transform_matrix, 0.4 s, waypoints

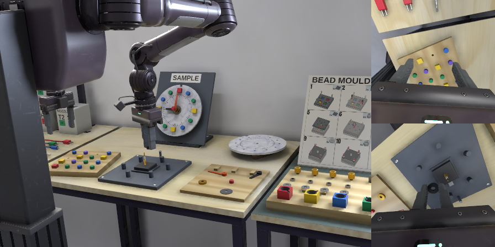R 365 -67 105, 0 -1 -100, 45 89 -1, 22. L 375 307 130, 0 0 -100, 97 -26 0, 80. Base. Camera -831 -866 571, 84 47 -27, 47 -88 -7
right matrix: -0.895 0.447 -0.004 0.365 0.447 0.894 -0.009 -0.067 0.000 -0.010 -1.000 0.105; gripper: 0.022
left matrix: 0.260 0.966 0.000 0.375 0.966 -0.260 -0.002 0.307 -0.002 0.000 -1.000 0.130; gripper: 0.080
base: 0.000 0.000 0.000

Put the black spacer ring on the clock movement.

right matrix: -0.920 0.393 -0.004 0.375 0.393 0.920 -0.002 -0.035 0.003 -0.004 -1.000 0.093; gripper: 0.000
left matrix: 0.260 0.966 0.000 0.376 0.966 -0.260 -0.002 0.307 -0.002 0.000 -1.000 0.130
